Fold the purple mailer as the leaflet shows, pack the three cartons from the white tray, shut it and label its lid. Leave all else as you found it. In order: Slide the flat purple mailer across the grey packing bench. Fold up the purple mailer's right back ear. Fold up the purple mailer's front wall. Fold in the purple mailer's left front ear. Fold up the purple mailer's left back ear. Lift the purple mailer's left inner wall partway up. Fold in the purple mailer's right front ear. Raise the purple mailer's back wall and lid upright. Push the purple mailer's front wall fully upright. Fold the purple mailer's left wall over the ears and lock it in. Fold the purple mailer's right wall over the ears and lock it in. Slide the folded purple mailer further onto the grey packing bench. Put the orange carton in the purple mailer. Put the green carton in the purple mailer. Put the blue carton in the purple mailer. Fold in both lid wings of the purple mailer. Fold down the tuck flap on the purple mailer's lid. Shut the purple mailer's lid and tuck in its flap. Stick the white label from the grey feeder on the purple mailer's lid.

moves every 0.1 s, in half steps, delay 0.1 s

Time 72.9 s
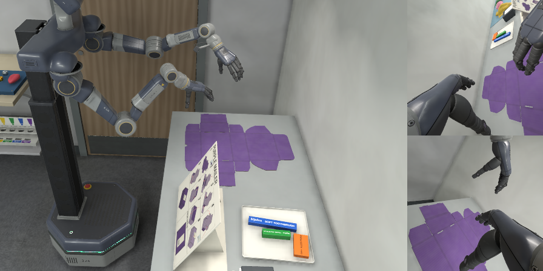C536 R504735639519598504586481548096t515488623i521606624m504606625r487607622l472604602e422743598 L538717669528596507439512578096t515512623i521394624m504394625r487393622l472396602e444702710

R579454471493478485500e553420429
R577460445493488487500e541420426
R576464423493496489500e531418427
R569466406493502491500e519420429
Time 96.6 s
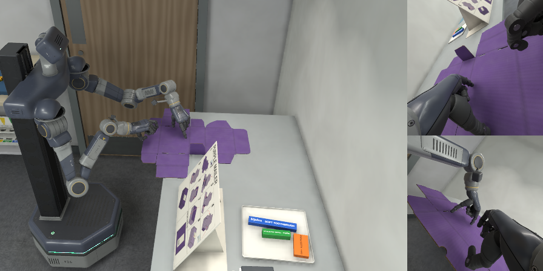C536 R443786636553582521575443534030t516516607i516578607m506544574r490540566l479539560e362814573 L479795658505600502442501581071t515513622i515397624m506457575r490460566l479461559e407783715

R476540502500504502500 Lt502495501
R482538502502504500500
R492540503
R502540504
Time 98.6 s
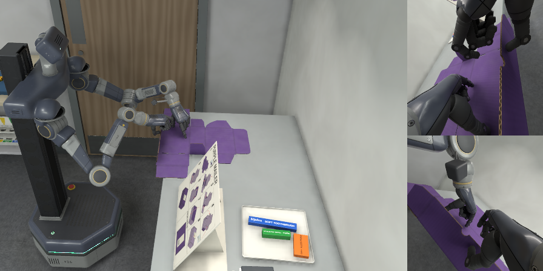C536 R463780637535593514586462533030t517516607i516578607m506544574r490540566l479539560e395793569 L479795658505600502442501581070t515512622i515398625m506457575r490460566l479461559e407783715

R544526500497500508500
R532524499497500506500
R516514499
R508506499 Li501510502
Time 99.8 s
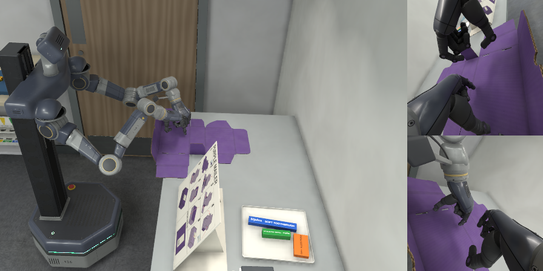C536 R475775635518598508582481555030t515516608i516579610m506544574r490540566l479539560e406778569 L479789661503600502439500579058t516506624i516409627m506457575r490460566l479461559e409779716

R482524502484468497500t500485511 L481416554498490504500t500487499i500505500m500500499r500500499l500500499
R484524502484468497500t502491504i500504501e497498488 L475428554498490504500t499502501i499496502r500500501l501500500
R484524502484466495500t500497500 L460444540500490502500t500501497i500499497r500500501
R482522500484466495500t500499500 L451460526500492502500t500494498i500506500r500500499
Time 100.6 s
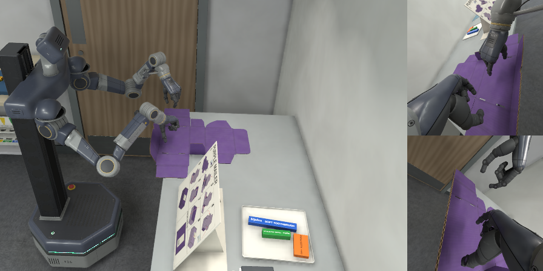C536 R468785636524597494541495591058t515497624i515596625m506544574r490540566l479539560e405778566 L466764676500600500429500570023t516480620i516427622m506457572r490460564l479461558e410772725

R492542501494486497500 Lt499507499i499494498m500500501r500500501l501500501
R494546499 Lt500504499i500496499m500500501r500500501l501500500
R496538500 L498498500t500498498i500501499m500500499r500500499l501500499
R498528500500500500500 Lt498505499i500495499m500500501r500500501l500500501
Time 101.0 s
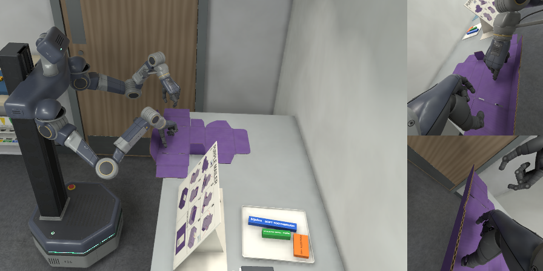C536 R466793636527596492530500595058t515497624i515596625m506544574r490540566l479539560e403781565 L465764676500600500429500570034t515487619i515420619m506456573r490460565l479461559e410772725

R498522498 Lt498506499
Ri502501501 Lt499508499
Rt503502501 Lt499503499
Rt503503501
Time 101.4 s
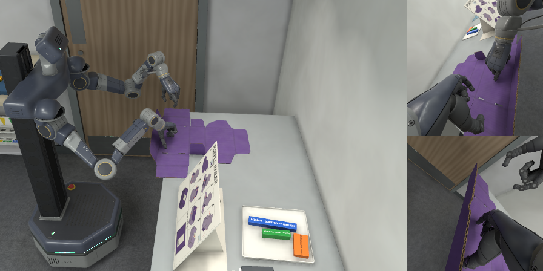C536 R466794636528596492530500595059t513495624i513596625m506544574r490540566l479539560e402782566 L465764676500600500429500570039t513490618i515416618m506457574r490460566l479461560e410772725

Rt503503501i503502500
Ri502500501 Lt502500500
Rt502508501i502495501m500500498r500500498l500500499 L502500498
Rt502513501i502489501m500500497r500500497l500500497 L504500498
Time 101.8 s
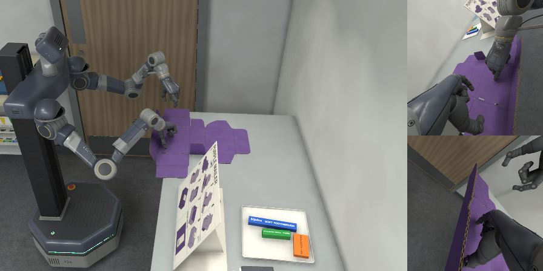C536 R466794636528596492530499595059t513496624i514596626m506544574r490540566l479539560e402782565 L465764676500600500429500570041t513491617i515415618m506457574r490460566l479461560e410772725

Rt502520502i502482501l501500497
Rt502521502m500500497r500500497
Rt503518502i502485502m500500497r500500497l501501498
Rt504510501i502491501m500500497l500500498 L498500500500498500500
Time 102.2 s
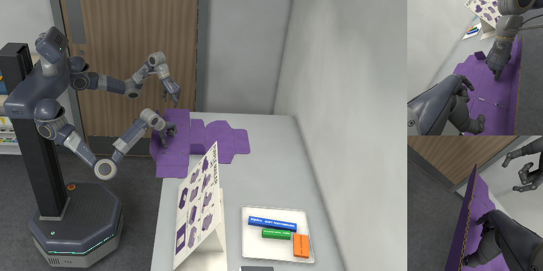C536 R466794636528596492530499595054t511499625i513593626m506544571r490540563l479539557e402782566 L466764676500600500429500570040t515491617i515415618m506457574r490460566l479461560e410772724

Rt504507501i502494501m501500497r500500497l500500498 L473506510500492500500
Rt504506501i502495501m501500497l500500498 L442514521500484500500e468526539
Rt504505501i502496501m500500497r500501497l500501498 L421518527498478500500e454518566
Rt504504500i502497500m500500497l500501498 L413518530500476500500e447508577
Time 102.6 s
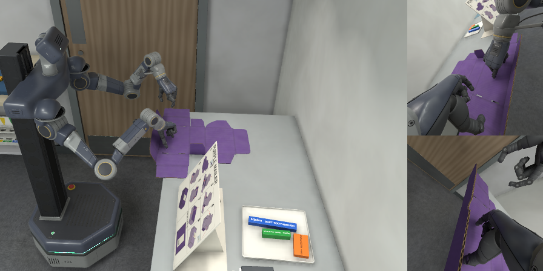C536 R466794636528596492530499596052t511501625i513592626m507544567r490540560l479540554e402782566 L459766678500600500424500565041t515491617i515415618m506456574r490460566l479461560e406775728

Ri502496500m500501498 L411520530500476502500e442500579
Rt504505501m500501498r499501499l500501499 L411522528500476502500e438492579
Rt504503501i502498501 L424534523500476502500e435494568
Rt504501501i502499501m500500501r500501500 L442550517500476502500e435504554
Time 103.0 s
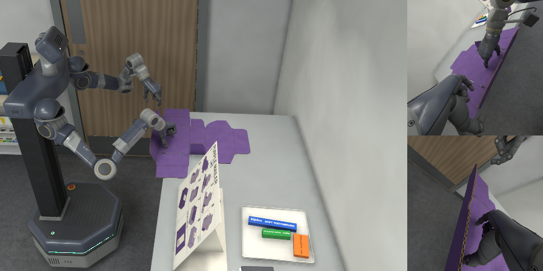C536 R466794636528596492530499595053t511501624i513592626m507545564r490541558l478541552e402782565 L440770685501600500413501550041t515491617i515415618m506456574r490460566l479461560e393776746

Rt504500500i502501500m500499503r500501502l500499501 L467562507500482502500e442510537
Rt504499500i502502500m500499504r500500503l501499503 L492562499500488502500e459522514
Rm500499504r500499503l501499503 L534542497500488500500e494514495
Rt504498500m500500503r500499503l501499503 L573516497500484500500e530492485
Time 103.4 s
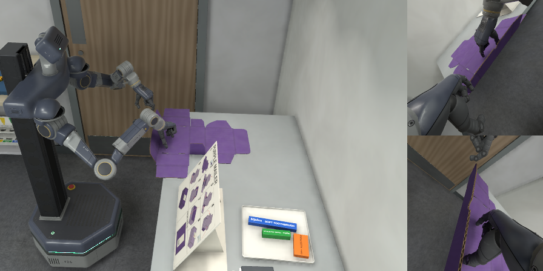C536 R466794636528596492530499595052t511501625i513592626m506544566r490542559l478541553e402782566 L431783687500600500407500537041t515491617i515415618m506456574r490460566l479461560e381778754

Ri502503499m500500503r500499503l500499502 L581500491500478500500
Rm500500503l500499502 L568494482500472500500
Rr500500502l500500502 L553494469500468500500
Rt504498500m500500502 L544494454502468500500i499498500
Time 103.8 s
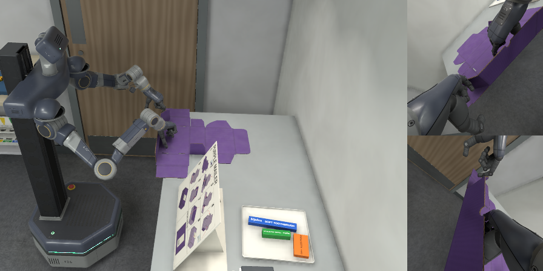C536 R466794636528596492530499595053t511500624i513592626m506543570r490540563l479539556e402782566 L447784685500600499402500521040t515491617i515416618m506456574r490460566l479461560e390775749

Rr500500501 L531496443502472500500
L518498441500480498500t500499498i500501496
Rt504497500i502503500r500500501l500500501 L506502456500488498500t500498500i501502500e529488471
Rm500500501 L502506476t501492499i502508499m500500498r500500498l500500498
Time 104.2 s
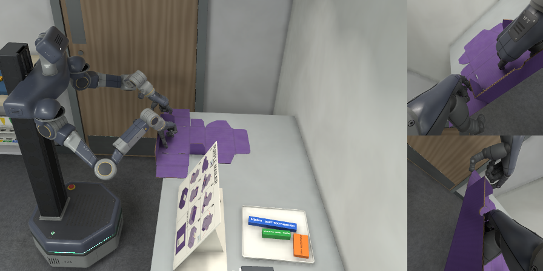C536 R466794636528596492530499595053t511501624i513593625m506543572r490541564l479540558e402782566 L454784673500600500400500500039t515490616i514417616m506456574r490460566l479461560e404770737

L501508486t501485497i502514498m500500497r500500497l501500497
L501510486t501481495i502519495m500500497r500500497
L501508486t501484496i502515496m500500497r500500497l501499497
L501506486t502485496i502513496m500500497r500500497
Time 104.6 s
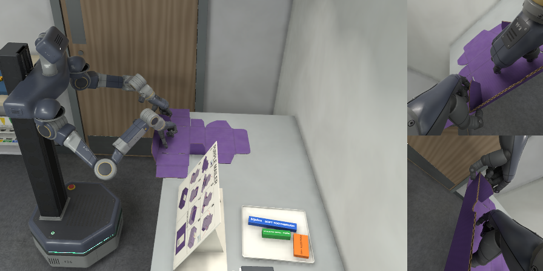C536 R466794636528596492530499595053t511500624i513593625m506543573r490541565l478540559e402782566 L454785670500600500400500498021t515478614i516429614m506456572r490460564l479461557e405770735

L501504486t502494499i501503499m500500497r500500497l500500498
L503502486t503492492i501504494l500500498
L501500486t501497497i500500498m500501500r500499500l500500499
L499500486t500499497i500505502m500500501r500500502l500500501
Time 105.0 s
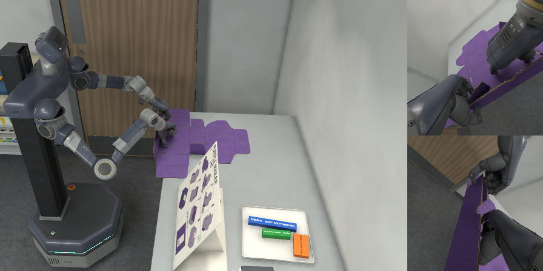C536 R466794636528596492530499595053t511500624i513592625m506543573r490541565l478540559e402782566 L455786668500600500400500499009t515471612i518439610m506456569r490460560l479460555e406770734

L497498488t500499497i500503504r500500502
L497500490t501495494i500505502m500500501
L497500490t502496495i500501501
L497500490t502494496i500503500
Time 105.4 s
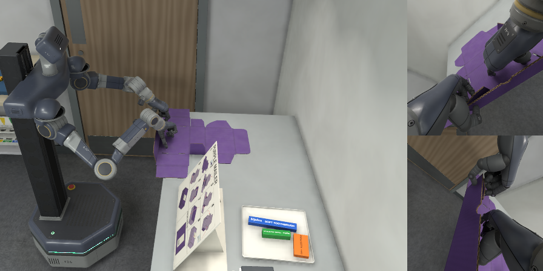C536 R466794636528596492530499595053t511500624i513592625m506543573r490541565l478540559e402782566 L454786666500600500400500499006t514471608i518443612m506456570r490460562l478460555e407770732

L497498490t501497498i500499500
L497498488t502495497i501503499
L497500488t502494497i500502500
L497500488t503493496
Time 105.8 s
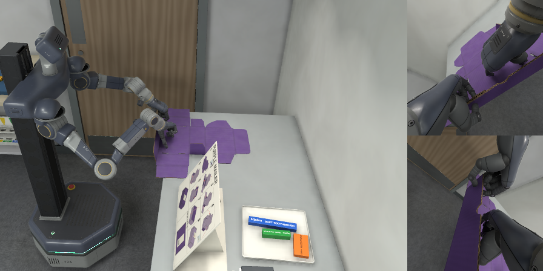C536 R466794637528596492530499595053t511500624i513592625m506543573r490541565l478540559e402782566 L453786664500600500400500499003t515468606i518444612m506456570r490459562l478460556e407770731

L495488489t502496497i500498500
L493474491t503492496i500501499
L492462495t501496497i499496500
L494460501t502492497i500503499e510472501
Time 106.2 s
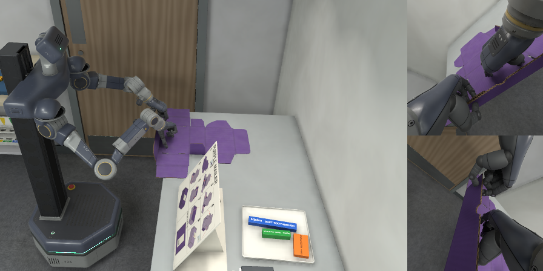C536 R466794637528596492530499595053t511500624i513592625m506543573r490541565l478540559e402782566 L452784663500600500400500499001t516465606i518443613m506456571r490460562l478460556e408769730

L493462505t500498498i500499499e509462509
L493466507t499500503i500496499e507456515
L494478503t498509504i499493499m500500501l501500501e503470510
L498492500t499514502i499489497m500500502r500500502l500500502e502486504
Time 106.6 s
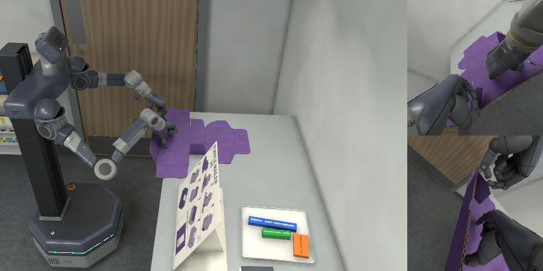C536 R466794636528596492530499595053t511501624i513593625m506543573r490541565l478540559e402782566 L451776664500600500400500499000t517461604i518441612m506456570r490460562l478460556e410761732

Lt500513501i499491497m500500502e500498502
Lt501508499i500495497m500500502r500500502l500500502
Lt501503500m500500502r500500502
Lt501499500i500501499m500500502l500500501
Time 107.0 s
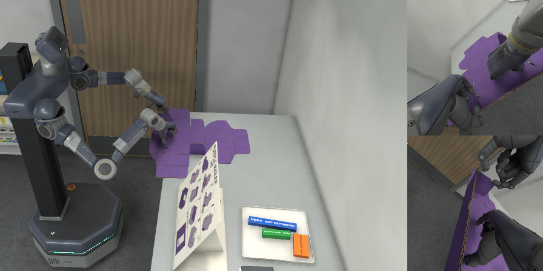C536 R466794636528596492530499595053t511501624i513593625m506543573r490541565l478540559e402782566 L450775664500600500400500499017t516475607i517431609m506456572r490460564l478460558e410759732

Ll500500501
L500500500t500501500i500498500
L517490510504510496500t498509501i499491500
L540476524509522493500
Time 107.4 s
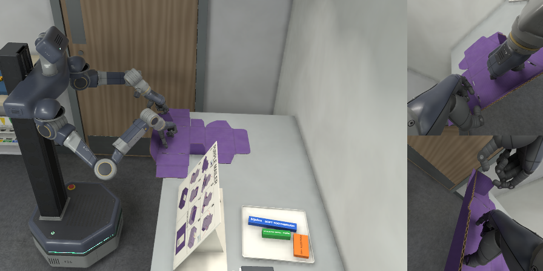C536 R466794636528596492530499595053t511501624i513593625m506543573r490541565l478540559e402782566 L451774665501600501400501500018t517476607i517430608m506456574r490460566l478460559e410759732

L561478532511528489500
L575492535511530487500t500502500
L581502538511530487500
L581506538513530487500e486502521
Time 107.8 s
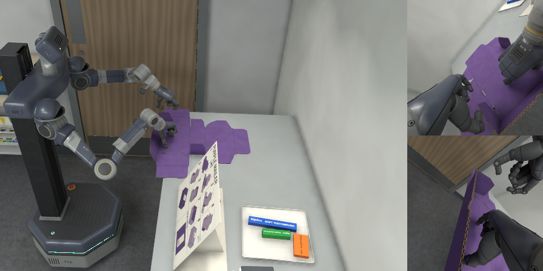C536 R466794636528596492530499595053t511501624i513593625m506543573r490541565l478540559e402782566 L466771672510599508403508522030t515484607i516422608m506456574r490460566l478460559e408758737

L581506538513532487500e488496519
L581506538513532485500
L575518533511530485500
L570534529511530487500
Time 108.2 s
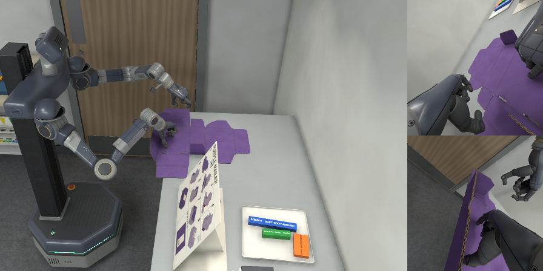C536 R466794636528596492530499595053t511500624i513593625m506543573r490541565l478540559e402782566 L484772681522596514412513545030t516484607i516422608m506456574r490460566l478460559e405758741

L564548524513532487500
L560560520513532485500
L556562519511530487500
L552562519511528489500e499522490
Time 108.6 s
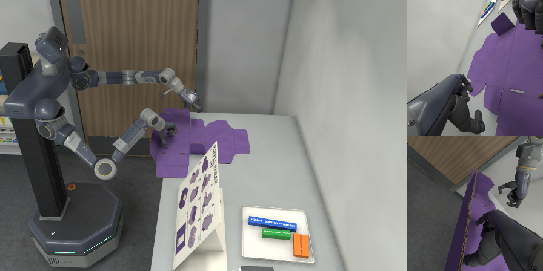C536 R466794636528596492530499595053t511500624i513593625m506543573r490541565l478540559e402782566 L499783687535592517426516566030t516484607i516422608m506456574r490460566l478460559e404763740

L539556512509522491500e501516490
L524548506507514493500
L512540501503508494500
L504532498
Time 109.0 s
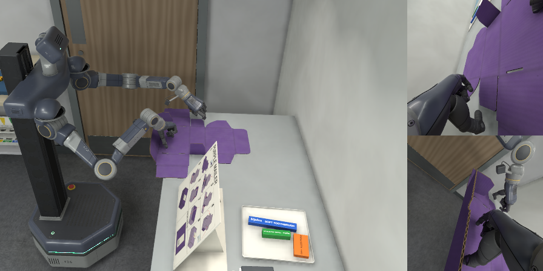C536 R466794636528596492530499595053t511500624i513593625m506543573r490541565l478540559e402782565 L507795689543589517438515577030t516484607i516422608m506456574r490460566l478460559e404767738

L501518492500500500500
L499506486
L499500486
L499492492
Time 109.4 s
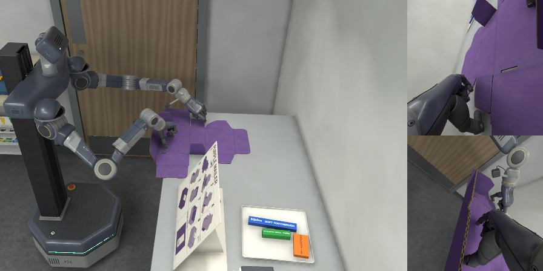C536 R466794636528596492530499595053t511500624i513593625m506543573r490541565l478540559e402782566 L507797688543589516438516577029t514484607i516422608m506456574r490460566l478460559e404770737

L501480494t502501500
L501468492
L499460484
L498456474t501499499
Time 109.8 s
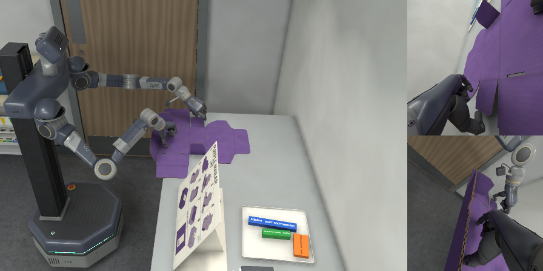C536 R466794636528596492530499595053t511500624i513592625m506543573r490541565l478540559e402782565 L507793686543589516438516577031t515485608i516422608m506456574r490460566l478460559e405768737

L499456464
L500464458e520472484
L500480484t503498499
L500502526t504498499
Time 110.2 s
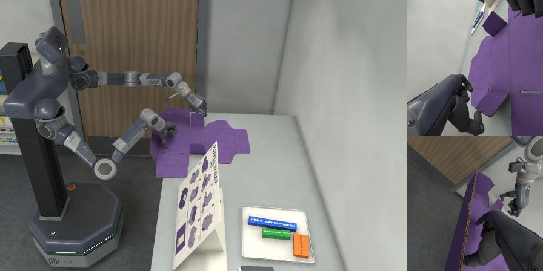C536 R466794637528596492530499595053t511500624i513592625m506543573r490541565l478540559e402782566 L507783681543589516438516577031t514485607i516422608m506456574r490460566l478460559e408762735

L502528548t502499499
L500548544t499501500
L500556524
L500554504
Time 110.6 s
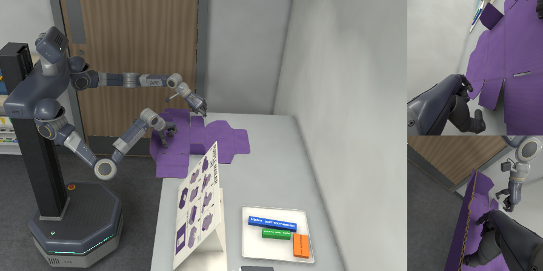C536 R466794636528596492530499595053t511500624i513593625m506543573r490541565l478540559e402782565 L507791689543589516438516577029t517483607i516422608m506456574r490460566l478460559e405766737

L499538486
L499518468e507500489
L501500464
L501490468
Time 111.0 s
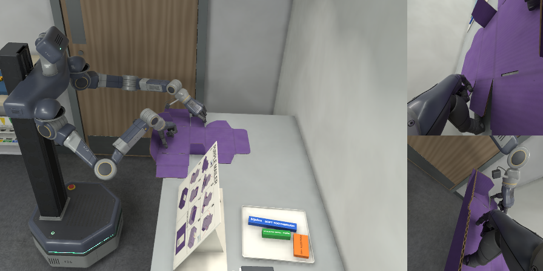C536 R466794636528596492530499595053t511500624i513593625m506543573r490541565l478540559e402782565 L507797685543589516438516577030t516484607i516422608m506456574r490460566l478460559e404770736

L500474476496506502500
L496458474489512505500
L498452462487514507500
L499454450489514505500t501499500
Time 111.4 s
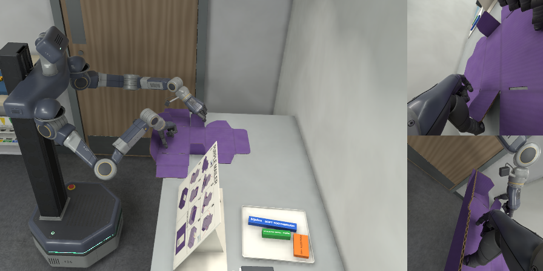C536 R466794637528596492530499595053t511500624i513593625m506543573r490541565l478540559e402782566 L507791679542590510442518580030t515484607i516422608m506456574r490460566l478460559e407767734

L498464440490512503500t501499500
L498478434489510505500
L498496434491510505500e519492466
L498510438491510505500e515498467
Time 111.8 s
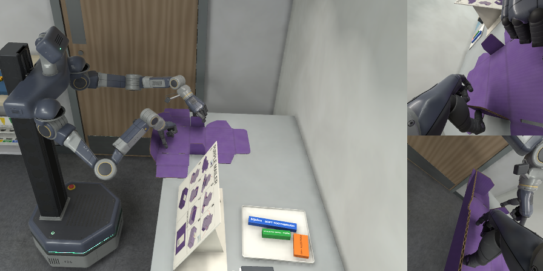C536 R466794636528596492530499595053t511500624i513593625m506543573r490541565l478540559e402782566 L506784666538592499449523583030t516484607i516422608m506456574r490460566l478460559e411764728

L499524448491510505500e509510469
L498534456492510503500e507516470
L499538466494510503500
L498538478494508503500
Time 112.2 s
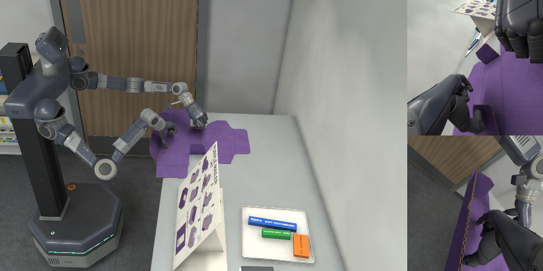C536 R466794636528596492530499595053t511500624i513593625m506543573r490541565l478540559e402782566 L506790654535593490455526585029t516484607i516422608m506456574r490460566l478460559e413765721

L499526488
hold
L500494500t501501500
L500478504
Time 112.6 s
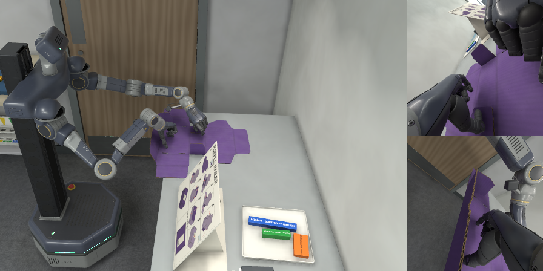C536 R466794636528596492530499595053t511500624i513593625m506543573r490541565l478540559e402782566 L505794652533593487457527586029t516483607i516422608m506456574r490460566l478460559e413768719

L501458512
L500448520
L496436522496498504500t499500500
L490424519491494507500
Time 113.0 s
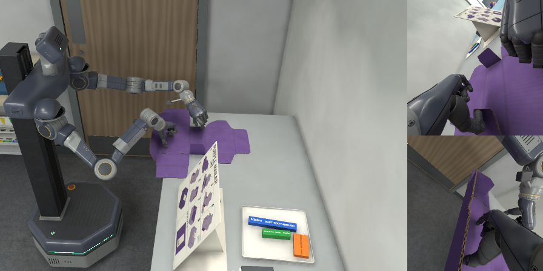C536 R466794636528596492530499595053t511500624i513593625m506543573r490541565l478540559e402782566 L505784655533593487457528586030t517484607i516422608m506456574r490460566l478460559e414764720

L473430532489490509500e492476539
L453448554487488511500
L439464571487488513500
L435474574487488511500
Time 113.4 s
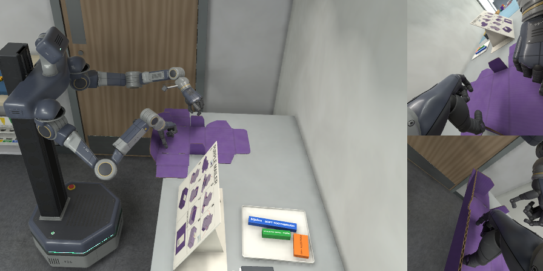C536 R466794636528596492530499595053t511500624i513593625m506543573r490541565l478540559e402782566 L497771664528594481448532579030t516484607i516422608m506456574r490460566l478460559e412760729

L437478570487488511500
L442482563489490511500e455514554
L462488541493494507500
L485498515
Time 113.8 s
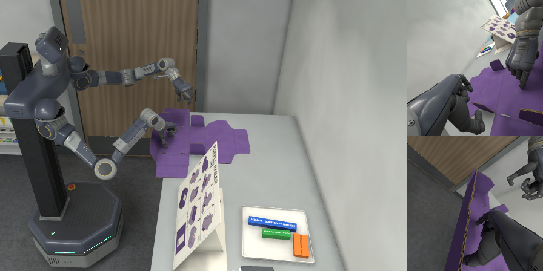C536 R466794636528596492530499595053t511500624i513593625m506543573r490541565l478540559e402782565 L484766679523594475439534572030t516484607i516422608m506456574r490460566l478460559e401765743

hold
L502500498
hold
Lt500501502i500498503m500500502
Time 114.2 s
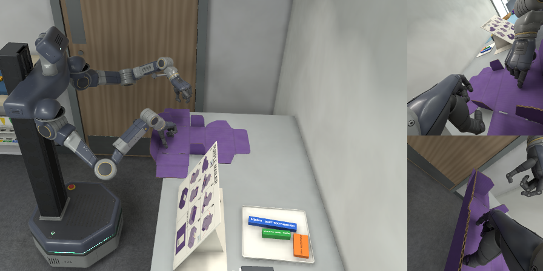C536 R466794636528596492530499595053t511500624i513593625m506543573r490541565l478540559e402782566 L483766680522594474439534571030t516484607i516422608m506456574r490460566l478460559e400765745

Lt502506510i501491512m499498516
Lt502515516i502481516m499482538
Lt498523513i505476511m500451546
Lt497520506i506484504m501442532
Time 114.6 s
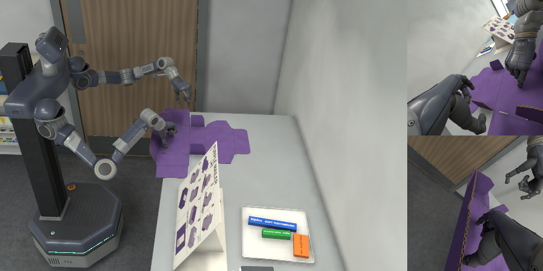C536 R466794636528596492530499595053t511500624i513593625m506543573r490541565l478540559e402782566 L483766680522594474439534571052t518495620i517406623m505449603r490460566l478460559e400765745

Lt500512501i503496501m501461512
Lt500504500i503498500m501479501
Lt500503500
hold
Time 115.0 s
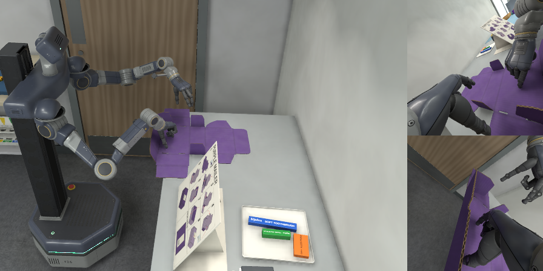C536 R466794636528596492530499595053t511500624i513593625m506543573r490541565l478540559e402782566 L483766680522594474439534571096t516511623i522395624m506397625r490460566l478460559e400765745

Li501500500
L483506512496498496500
L454516536491494489500
L433522554487492485500
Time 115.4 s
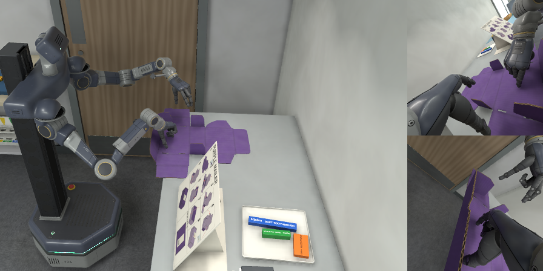C536 R466794636528596492530499595053t511500624i514593625m506543573r490541565l478540559e402782566 L481767682525593473439537570096t515512623i524394624m506394625r490460566l478460559e398767746

L422526559484494482500
L422526559484494480500e389590510
L424526559486492481500e386584493
L424526559486492483500
